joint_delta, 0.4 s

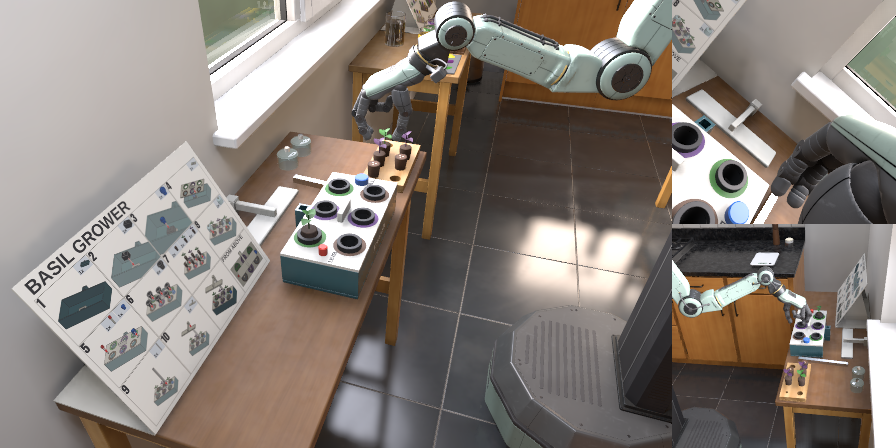R joints -19 15 96 -11 -75 14, 651 172 209, 1 -3 -100, 100 6 0, 43, tips 19 25 149, 30 87 150, 8 87 150, -13 49 79. Torso joints 822. Base. Camera 415 1174 730, 26 -76 -60, -95 -32 -1

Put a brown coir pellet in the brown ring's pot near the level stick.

R591497403562623306501t500500500i500500500m500500500r500500500 B500500500
